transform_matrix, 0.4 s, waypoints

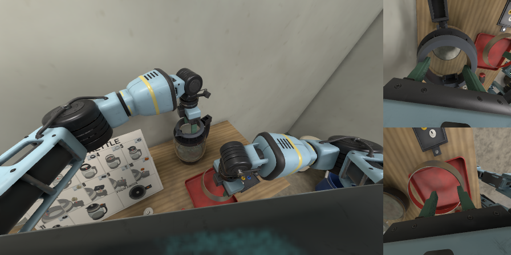R 276 -150 114, 0 0 -100, -97 -23 0, 46. L 504 -51 224, -1 -1 -100, -97 -26 1, 75. Base. Camera 100 -10 638, 69 -8 -72, -12 -99 0
right matrix: 0.235 -0.972 0.004 0.276 -0.972 -0.235 -0.005 -0.150 0.006 -0.003 -1.000 0.114; gripper: 0.046
left matrix: 0.261 -0.965 -0.007 0.504 -0.965 -0.261 -0.008 -0.051 0.006 0.009 -1.000 0.224; gripper: 0.075
base: 0.000 0.000 0.000

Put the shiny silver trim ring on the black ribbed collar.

right matrix: 0.236 -0.972 0.004 0.265 -0.972 -0.236 -0.014 -0.121 0.014 -0.001 -1.000 0.080
left matrix: 0.263 -0.965 -0.011 0.504 -0.965 -0.263 -0.007 -0.052 0.004 0.012 -1.000 0.224; gripper: 0.110
